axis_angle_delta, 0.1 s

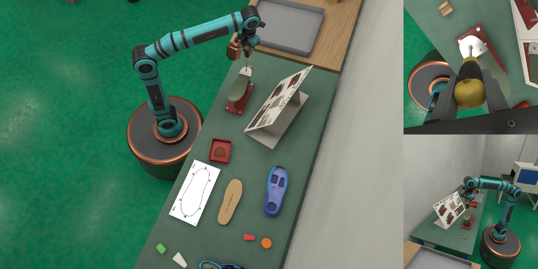R 535 254 322, -1 -2 -100, 91 -42 0, 31. Base. Camera 750 -811 1588, -21 38 -90, 95 31 -9

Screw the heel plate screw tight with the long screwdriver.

position: 0.0 0.0 -0.1; rotation: 0.02 0.01 -1.00 22.5; gripper: 2.2
base: 0.0 0.0 0.0
